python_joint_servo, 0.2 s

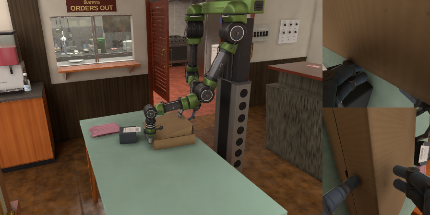R joints -68 -20 118 -2 -97 72, 273 1 127, 67 -5 -74, 74 -6 67, 51, tips 0 -35 146, 12 34 147, -12 33 146. L joints -11 18 63 0 -81 -84, 551 36 44, -6 -64 -76, 6 76 -64, 24, tips 0 21 145, 12 -20 146, -12 -20 147. Torso joints 753. Base. Camera 1014 1479 805, -34 -88 -34, -93 37 -2
right.servo_j([-1.182, -0.357, 2.066, -0.037, -1.696, 1.260])
right.gripper.move(0.051)
right.move_thumb(0.000, -0.035, 0.146)
right.move_index(0.012, 0.034, 0.147)
right.move_middle(-0.012, 0.033, 0.146)
left.servo_j([-0.197, 0.321, 1.096, 0.002, -1.417, -1.458])
left.gripper.move(0.024)
left.move_thumb(0.000, 0.021, 0.145)
left.move_index(0.012, -0.020, 0.146)
left.move_middle(-0.012, -0.020, 0.147)
torso.move(0.753)
base.move(0.000, 0.000, 0.000)

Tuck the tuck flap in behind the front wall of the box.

right.servo_j([-1.170, -0.353, 2.062, -0.045, -1.693, 1.247])
right.gripper.move(0.036)
right.move_thumb(0.000, -0.031, 0.146)
right.move_index(0.012, 0.034, 0.146)
right.move_middle(-0.012, 0.034, 0.146)
left.servo_j([-0.197, 0.317, 1.100, 0.002, -1.417, -1.462])
left.gripper.move(0.025)
left.move_index(0.012, -0.022, 0.147)
